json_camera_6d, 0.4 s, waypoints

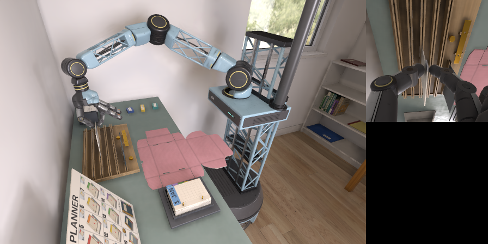R -438 5 990, 10 86 50, 92 -27 27, 7, tips 0 -17 176, 30 125 157, 0 14 179, -30 122 160. Base. Camera 717, 3 -84 -55
{"arm": {"position": [-0.438, 0.005, 0.990], "rotation": [-0.370, -0.437, 0.820, 0.923, -0.273, 0.271], "gripper": 0.007, "thumb": [0.000, -0.017, 0.176], "index": [0.030, 0.125, 0.157], "middle": [0.000, 0.014, 0.179], "ring": [-0.030, 0.122, 0.160]}, "base": [0.000, 0.000, 0.000]}

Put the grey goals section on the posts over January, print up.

{"arm": {"position": [-0.439, 0.008, 0.992], "rotation": [-0.371, -0.438, 0.819, 0.923, -0.272, 0.272], "gripper": 0.001, "thumb": [0.000, -0.013, 0.176], "index": [0.030, 0.125, 0.157], "middle": [0.000, 0.009, 0.179], "ring": [-0.030, 0.125, 0.157]}, "base": [0.000, 0.000, 0.000]}
